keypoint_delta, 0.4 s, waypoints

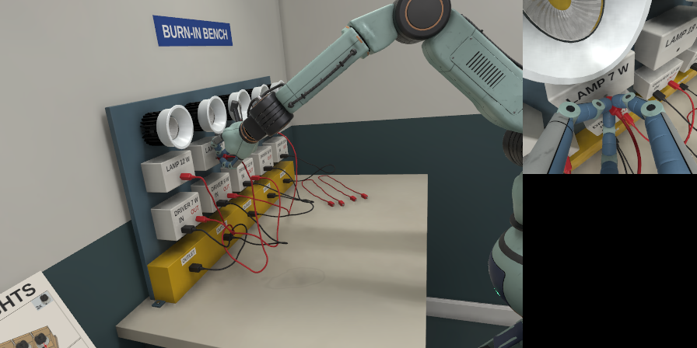R -133 214 1006, -57 45 69, 77 59 25, 5, tips 0 -6 144, 11 5 146, -12 6 145. Base. Camera 1298, -3 27 96, 99 13 0

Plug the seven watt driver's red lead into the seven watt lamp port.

R488502506495496498506504501t500505498i468491475m532490476 B500500500
